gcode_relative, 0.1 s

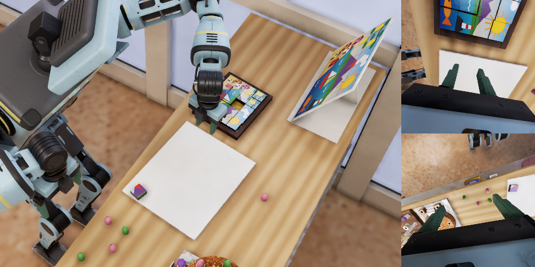R 357 -244 224, 0 0 -100, 0 100 0, 110. L 473 259 70, 0 1 -100, 100 -6 0, 43. Base. Camera 1023 -700 1579, -29 50 -81, 82 57 5

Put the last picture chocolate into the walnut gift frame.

T2 G91 G1 X-4.6 Y-28.5 Z0.4 A0.2 B-0.1 C-0.6 S42.9
